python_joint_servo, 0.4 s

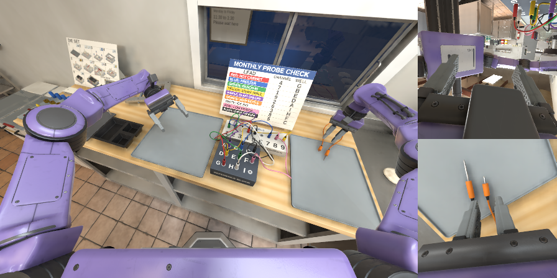R joints 106 52 46 40 -22 -106 56, 544 -565 77, -13 11 -99, 66 75 0, 27. L joints 105 23 51 50 65 -150 117, 512 130 220, -72 -61 -33, 60 -79 14, 94. Torso joints 824. Base. Head 0 52. Camera 127 0 594, 62 0 -78, 0 -100 0
right.servo_j([1.856, 0.903, 0.798, 0.706, -0.379, -1.852, 0.977])
right.gripper.move(0.027)
left.servo_j([1.840, 0.395, 0.898, 0.873, 1.142, -2.613, 2.048])
left.gripper.move(0.094)
torso.move(0.824)
base.move(0.000, 0.000, 0.000)
head.move(-0.001, 0.899)

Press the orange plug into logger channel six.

right.servo_j([1.828, 0.959, 0.755, 0.849, -0.453, -1.669, 0.967])
left.servo_j([1.839, 0.395, 0.899, 0.872, 1.143, -2.614, 2.048])
head.move(-0.001, 0.897)
